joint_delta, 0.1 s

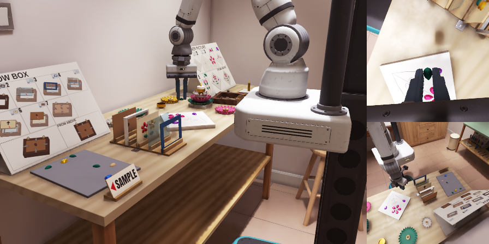R joints 10 26 133 1 21 -128, 431 -65 902, 0 1 -100, 89 45 0, 13. Torso joints 543. Base. Camera -43 1089 1200, 36 -88 -31, -93 -37 0

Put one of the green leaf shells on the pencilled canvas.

R586513491500496429499 B500500500
